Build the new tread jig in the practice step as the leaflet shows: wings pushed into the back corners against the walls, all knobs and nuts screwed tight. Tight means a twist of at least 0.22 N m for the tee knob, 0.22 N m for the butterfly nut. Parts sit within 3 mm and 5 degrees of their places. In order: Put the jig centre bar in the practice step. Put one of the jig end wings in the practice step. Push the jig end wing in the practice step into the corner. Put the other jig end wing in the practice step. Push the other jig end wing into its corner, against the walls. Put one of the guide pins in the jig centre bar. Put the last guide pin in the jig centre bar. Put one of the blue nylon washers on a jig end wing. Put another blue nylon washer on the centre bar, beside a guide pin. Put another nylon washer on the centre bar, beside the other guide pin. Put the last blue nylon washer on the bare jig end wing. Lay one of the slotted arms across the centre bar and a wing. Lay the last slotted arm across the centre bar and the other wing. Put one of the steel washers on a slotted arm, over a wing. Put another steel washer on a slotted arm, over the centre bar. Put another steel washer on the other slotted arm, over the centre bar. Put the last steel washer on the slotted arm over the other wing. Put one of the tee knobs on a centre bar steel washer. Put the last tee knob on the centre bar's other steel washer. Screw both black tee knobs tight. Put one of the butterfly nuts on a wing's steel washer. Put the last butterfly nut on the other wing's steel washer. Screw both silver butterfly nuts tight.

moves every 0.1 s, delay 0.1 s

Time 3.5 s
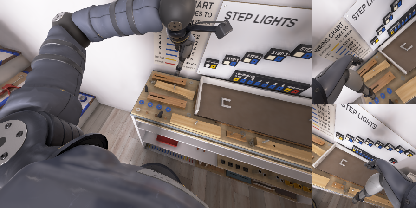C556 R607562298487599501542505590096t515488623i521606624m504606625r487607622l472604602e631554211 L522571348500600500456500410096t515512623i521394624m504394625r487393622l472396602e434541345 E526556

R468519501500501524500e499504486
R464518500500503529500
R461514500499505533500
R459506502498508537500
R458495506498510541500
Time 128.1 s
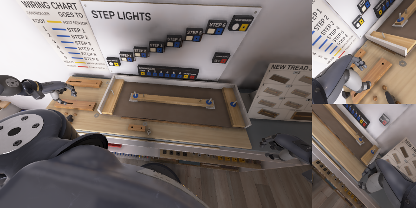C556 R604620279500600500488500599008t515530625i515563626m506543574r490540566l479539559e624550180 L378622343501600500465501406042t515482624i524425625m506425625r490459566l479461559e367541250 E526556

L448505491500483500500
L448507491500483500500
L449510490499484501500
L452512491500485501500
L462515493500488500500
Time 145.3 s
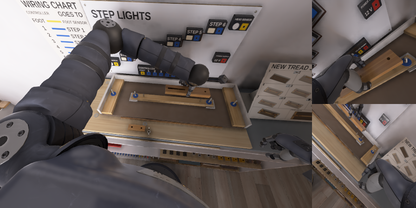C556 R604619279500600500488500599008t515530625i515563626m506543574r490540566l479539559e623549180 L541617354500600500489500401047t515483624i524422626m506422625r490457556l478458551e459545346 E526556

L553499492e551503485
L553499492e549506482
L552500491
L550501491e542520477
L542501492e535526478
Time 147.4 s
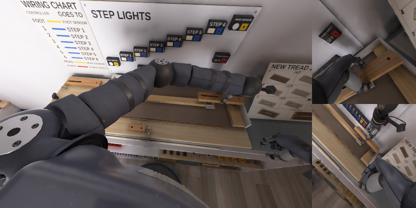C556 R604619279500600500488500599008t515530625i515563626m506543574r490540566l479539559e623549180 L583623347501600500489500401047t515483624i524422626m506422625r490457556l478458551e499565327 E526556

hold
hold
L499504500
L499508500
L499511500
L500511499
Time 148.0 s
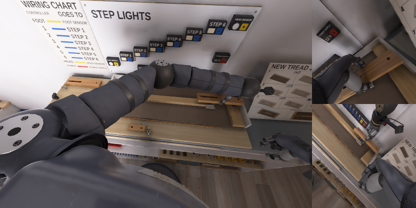C556 R604619279500600500488500599008t515530625i515563626m506543574r490540566l479539559e623549180 L583625347501600500489500401047t514484624i523422625m506422625r490457556l478458551e499567327 E526556

L500511499
L500509500
L499506500e499510498
L499504500t501484497i499508499m500508498e498511498
L499503500t500495500i500503500m500503500
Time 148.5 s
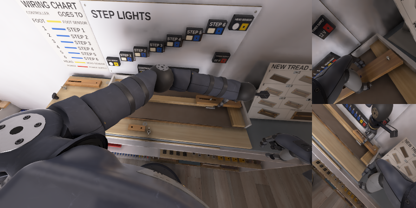C556 R604619279500600500488500599008t515530625i515563626m506543574r490540566l479539559e623549180 L583630347501600500489500401047t514484624i523422625m506422625r490457556l478458551e499571326 E526556

L500501500t500501500i500499500m500499500
Lt500502500i500498500m500498500
Lt500503500i500496500m500496500
Lt500504500i500496500m500496500
Lt500506500i500494500m500495500r500502504l500501501
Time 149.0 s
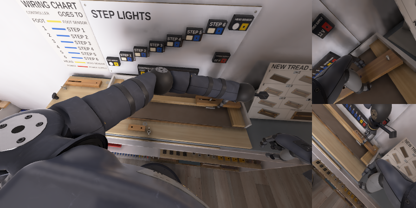C556 R604619279500600500488500599008t515530625i515563626m506543574r490540566l479539559e623549180 L583631347501600500489500401053t514487625i523419626m506419625r490457556l478458551e499572325 E526556

Lt501505500i500497500r500501503l501502505
Lt501503500r500502507l500501504
Lr500501504l500501503
Lr500500504l500500502
Lr500500502
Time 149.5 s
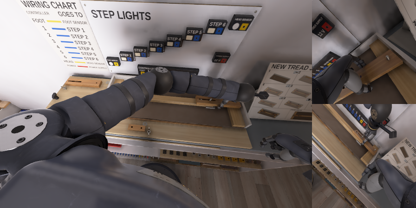C556 R604619279500600500488500599008t515530625i515563626m506543574r490540566l479539559e623549180 L583631347501600500489500401062t515492625i523415626m506415625r490459563l478460556e499572325 E526556

Lr500500502l500500502
Lr500500502
Lr500500502l500500502
L499498500r500501501
L497491500r500501501
L492483502
L478481505
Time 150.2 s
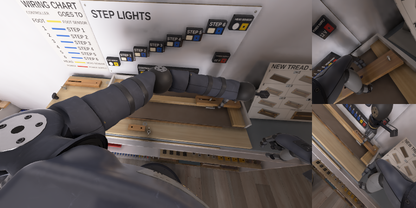C556 R604619279500600500488500599008t515530625i515563626m506543574r490540566l479539559e623549180 L582629347501600500489500401062t515492625i523415626m506415625r490460566l478460559e498572326 E526556

L464484508l501501501
L453489511e456494528
L448492512
L446495512499500501500
L446496511498500501500
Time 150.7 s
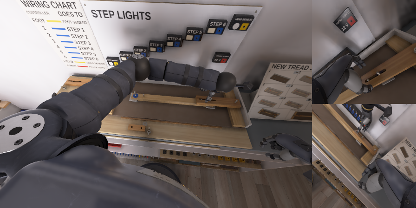C556 R604619279500600500488500599008t515530625i515563626m506543574r490540566l479539559e624549179 L560622352502600501489501401062t515492625i523415626m506415625r490460566l479461560e479569338 E526556

L447497511e448497514
L447498512e448496510
L447499512499500501500e448496506
L447500512e446494503
L447500512
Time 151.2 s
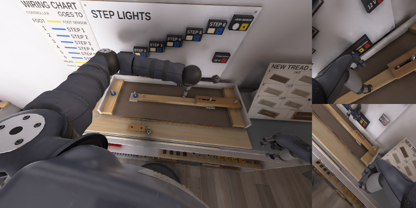C556 R604619279500600500488500599008t515530625i515563626m506543574r490540566l479539559e624549180 L532621358501600499489499401062t515492625i523415626m506415625r490460566l479461560e451568345 E526556

L447500512499499501500
L447500511
L447500511499500500500
L447500511499500500500e448489484
L447500512
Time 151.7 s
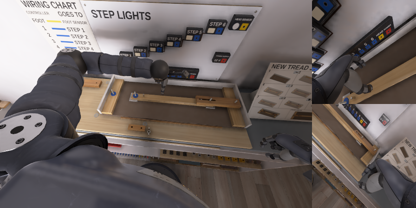C556 R604619279500600500488500599008t515530625i515563626m506543574r490540566l479539559e623549180 L503621364501600498489498401062t515492625i523415626m506415625r490460566l479461560e422565341 E526556

L447499512499500500500
L447500511
L447500512499499501500
L447500512
L447500511499500500500
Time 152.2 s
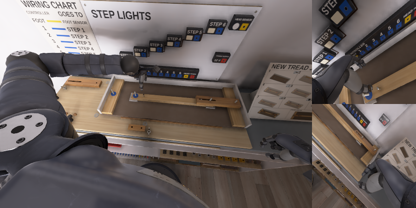C556 R604619279500600500488500599008t515530625i515563626m506543574r490540566l479539559e624549180 L474621370500600496490496401062t515492625i523415626m506415625r490460566l479461560e396560328 E526556

L448500511499500500500
L448500512
L447500512
L447500512
L447500512499500500500
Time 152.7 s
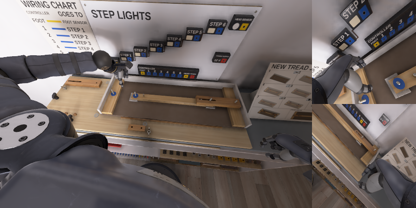C556 R604619279500600500488500599008t515530625i515563626m506543574r490540566l479539559e624549180 L446621377500600495490495401062t515492625i523415626m506415625r490460566l479461560e379554311 E526556

L447500512
L447500511
L447501512500499501500
L448501512499499501500e492496485
L448502512e495498489
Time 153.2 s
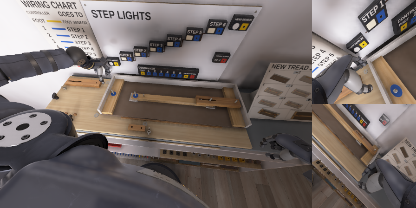C556 R604619279500600500488500599008t515530625i515563626m506543574r490540566l479539559e624549180 L417621383500600493491493401062t515492625i523415626m506415625r490460566l479461560e372548298 E526556

L447503512e496499491
L447505511e498499495
L448507511e499501499
L449510511499500501500
L453511511
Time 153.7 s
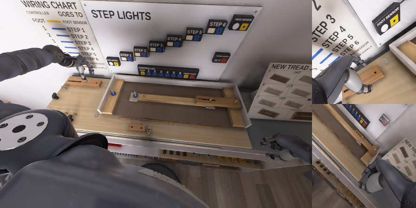C556 R604619279500600500488500599008t515530625i515563626m506543574r490540566l479539559e624549180 L389624389500600492491492401062t515492625i523415626m506415625r490460566l479461560e371548294 E526556

L462514508
L473516506
L484516503
L493514501
L498508500
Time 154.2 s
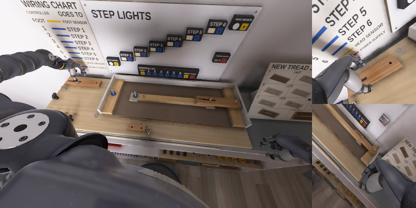C556 R604619279500600500488500599008t515530625i515563626m506543574r490540566l479539559e624549180 L373632392499600491491491401062t515492625i523415626m506415625r490460566l479461560e373550299 E526556

hold
hold
hold
L500504500
L500510499
L500514499
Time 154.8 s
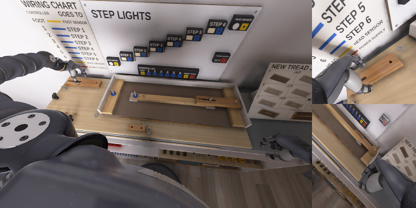C556 R604619279500600500488500599008t515530625i515563626m506543574r490540566l479539559e624549180 L373634392499600492491492401062t515492625i523415626m506415625r490460566l479461560e373551300 E526556

L500514500
L500511500
L500507500t500496500i500504500m500504500
L500504500t500495500m500505500
Li500504500m500505500
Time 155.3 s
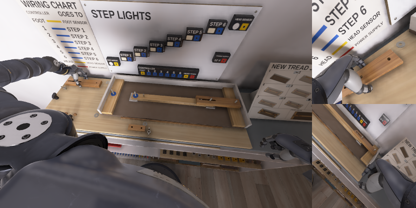C556 R604619279500600500488500599008t515530625i515563626m506543574r490540566l479539559e624549179 L373640392499600492491492401061t515492625i523416626m506415625r490460566l479461560e375552303 E526556

Lt500496500i500505500m500505500
L500500500t500496500i500505500m500505500
Lt500496500i500505500m500501500
Lt500499500i500501500m500501500
Lt500492499i500503499m500504499r500500499l500500499
Lt501484498i500507499m500508498r500500497l500500497
L500499500t501480496i499510498m500510497l501500497
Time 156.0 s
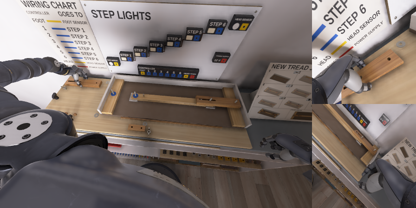C556 R604619279500600500488500599008t515530625i515563626m506543574r490540566l479539559e624549180 L373640392499600492491492401050t515486625i523422626m506421626r490460566l479461560e375552303 E526556

L501492500t501481497r500500497
L501483499500502500500t501480496i499512498m499512497r500500497l501499497
L503475494500506500500
L506472489500511500500r500500497
L509475486500515499500i499511499m500511498r500500497l500500498
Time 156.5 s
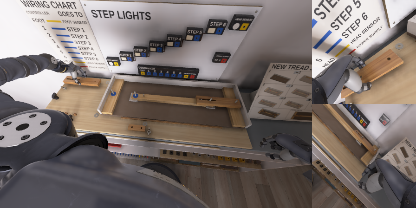C556 R604619279500600500488500599008t515530625i515563626m506543574r490540566l479539559e624549179 L373635391498600492487491401047t515485624i523423625m506423625r490460561l479460555e373550300 E526556

L511480484500518499500
L512485483500519500500r500499497l500500498
L512488484500519500500
L513490484499519500500
L513491484499519499500t501479496r499499499l500499499e496503491
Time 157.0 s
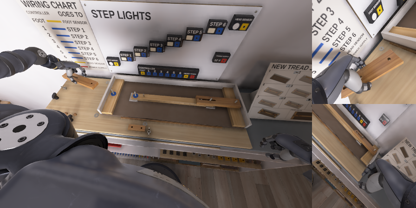C556 R604619279500600500488500599008t515530625i515563626m506543574r490540566l479539559e624549180 L379625383496600493456492410047t515485624i523423626m506423626r491459557l479460552e370548291 E526556

L514492485500519499500
L513493485500519500500
L513495485499519500500r500498499l500499499
L514495486499519500500
L515496486500519500500
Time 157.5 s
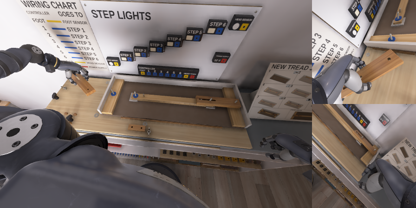C556 R604619279500600500488500599008t515530625i515563626m506543574r490540566l479539559e624549180 L386621375493600494428491431047t515485624i523423626m506423626r490458556l478459551e369548288 E526556

L516496486500518499500
L516496487500518499500
L516496487500519500500
L516497488499519500500
L517497489499519500500
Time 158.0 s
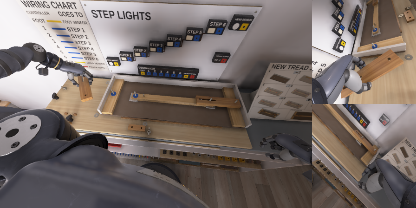C556 R604619279500600500488500599008t515530625i515563626m506543574r490540566l479539559e624549180 L394619368492600497408492461047t515485624i523423626m506423626r490457556l478458551e368548287 E526556

L517497490500519500500
L517498490500519500500
L518498490500519500500
L518498490500518500500
L519498491499518500500
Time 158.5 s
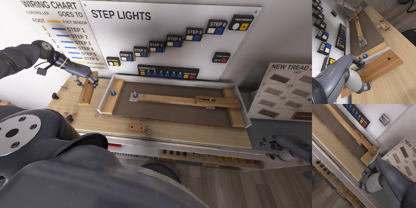C556 R604619279500600500488500599008t515530625i515563626m506543574r490540566l479539559e624549180 L403618362491600500400491495047t515485624i523423626m506423626r490457556l478458551e369549290 E526556

L519498493499519500500
L519499494500519500500
L519499494500519500500
L519499494500519500500
L520499495500519500500
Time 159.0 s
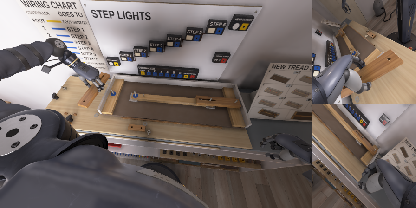C556 R604619279500600500488500599008t515530625i515563626m506543574r490540566l479539559e624549179 L414617358492600503405491530047t515485624i523423626m506423626r490457556l478458551e371549296 E526556

L519499496499518500500
L519499497499518500500
L520499497500519500500
L520499498500519500500
L520499498500519500500
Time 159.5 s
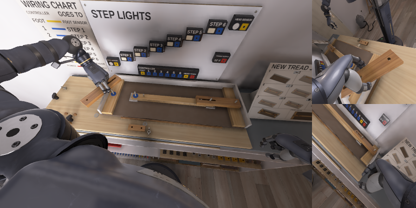C556 R604619279500600500488500599008t515530625i515563626m506543574r490540566l479539559e624549179 L424617356493600505422491561047t515485624i523423626m506423626r490457556l478458551e376551304 E526556

L520500499500519500500
L520500500500519500500
L520500501500518500500
L519499501500518500500
L519499501500519500500e516500520
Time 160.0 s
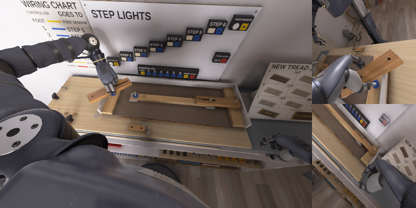C556 R604619279500600500488500599008t515530625i515563626m506543574r490540566l479539559e624549180 L435617356495600508448491585047t515485624i523423626m506423626r490457556l478458551e382553314 E526556

L520499502500519500500e518500520
L520499504500519500500e519501520
L519500504500519500500e519500519
L519500504500519500500
L519501504500518500500
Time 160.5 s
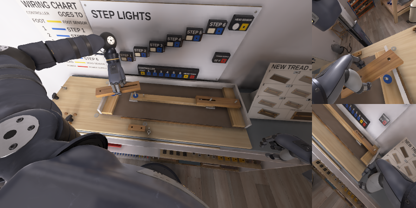C556 R604619279500600500488500599008t515530625i515563626m506543574r490540566l479539559e624549180 L446617358498600509481491598047t515485624i523423626m506423626r490457556l478458551e392553325 E526556

L518503505500518500500
L515506504500514500500
L510508503500510500500
L505506501500505500500
hold
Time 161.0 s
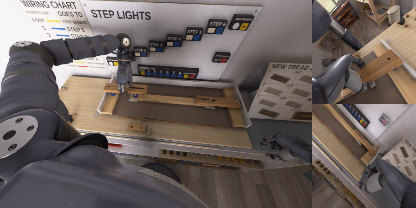C556 R604619279500600500488500599008t515530625i515563626m506543574r490540566l479539559e623549179 L454619360501600508509491599047t515485624i523423626m506423626r490457556l478458551e401555332 E526556

hold
hold
L500501501499500501500
L500503501
L500504500499500501500
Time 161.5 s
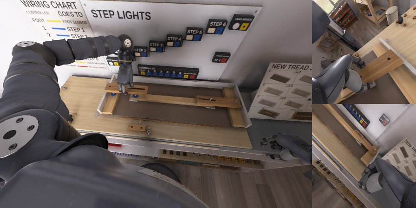C556 R604619279500600500488500599008t515530625i515563626m506543574r490540566l479539559e624549180 L455620360501600508511492599047t515485624i523423626m506423626r490457556l478458551e402555333 E526556

L500504500
L500504500
L500504500
hold
hold
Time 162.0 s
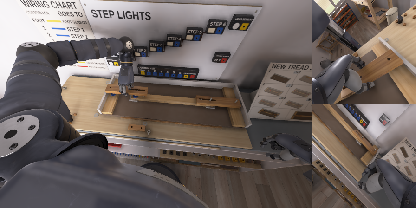C556 R604619279500600500488500599008t515530625i515563626m506543574r490540566l479539559e624549180 L455623360500600507511493599047t515485624i523423626m506423626r490457556l478458551e403556334 E526556

hold
L500504499
L499508499t502479497i499511498m500511497
L499510500
L500510500
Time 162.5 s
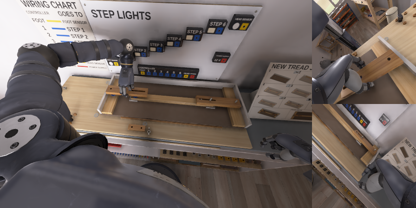C556 R604619279500600500488500599008t515530625i515563626m506543574r490540566l479539559e623549180 L454625360500600507511493599047t515485624i523423626m506423626r490457556l478458551e403557334 E526556

L500511500
L500510500
L500507500
L500505500t502484498i499508499m500508498
Lt500494500i500503500m500503500
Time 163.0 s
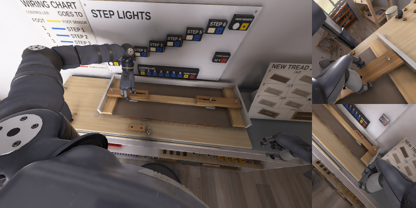C556 R604619279500600500488500599008t515530625i515563626m506543574r490540566l479539559e624549179 L455630360500600507511493599047t515485625i523423625m507423625r490457556l478458551e404559334 E526556

Lt500501500i500499500m500499500
L500500500t500502500i500498500m500498500
Lt500503500i500497500m500497500
Lt500504500i500496500m500496500
Lt500505500i500494500m500494500r500502504l500501504
Lr500501503l500501503
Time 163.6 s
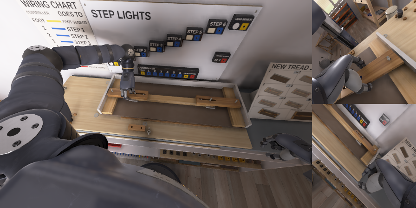C556 R604619279500600500488500599008t515530625i515563626m506543574r490540566l479539559e623549179 L455631361500600507511493599056t515490625i523419626m507419626r490457556l478458551e404559334 E526556

Lt500502500r500502507l501502506
Lr500500504l500501503
Lt500499500r500500504
Lr500500502l500500502
Lr500500502
Lr500500502
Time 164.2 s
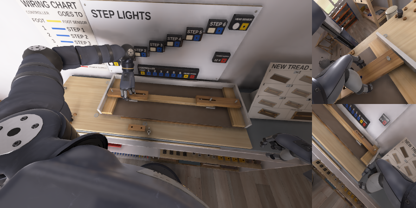C556 R604619279500600500488500599008t515530625i515563626m506543574r490540566l479539559e623549180 L455631360500600507511493599062t515492625i523415626m507415626r490459564l478461557e404559334 E526556

Lr500500502l501500502
Lr500501501
Rt500496501i499506501 Lr500501501
Rt500483502i499520502
Rt500468501i499533500
Rt500463498i500534497
Rt501472496i501524496
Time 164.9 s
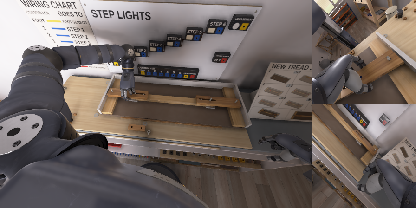C556 R604619279500600500488500599032t514515627i514582628m506543574r490540566l479539559e623549180 L455631360500600507511493599062t515492625i523415626m507415626r490460566l479461559e404559334 E526556

hold
hold
hold
hold
R491500503500497500500t500511502i500494502 L499489499500499500500
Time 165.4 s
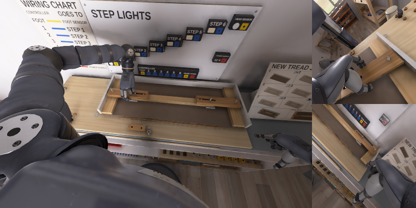C556 R604619279500600500488500599072t515488623i515606624m506543574r490540566l479539559e623549180 L455631360500600507511493599062t515492625i523415626m507415626r490460566l479461560e404559334 E526556

R480500506500494500500t500516501i500488502 L497479498500496500500
R469500510500491500500t500516498 L492478496499490500500
R460500512500488500500t500512493i500488497 L488481494499485500500
R454499515500486500500t500512486i500490492e511515531 L485485494499482500500
R451499516500485500500t500510485i500488485e511515537 L485489493499481500500
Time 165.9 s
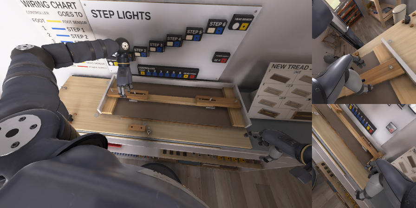C556 R592619283500600500475500597047t516506622i515592625m506543574r490540566l479539559e626554186 L451622359499600507497493600062t515492625i523415626m507415626r490460566l479461560e399556331 E526556

R450500516500484500500t501512489i501489485 L485492493499481500500
R450501515500484500500t500505495i501490490 L485494493500482500500
R450500516500484500500t500502498i500497496 L486495493500482499500
R450499516500484500500t500502499i500498499 L485495492499481499500
R450499516500485500500i500498499 L485495493499481500500
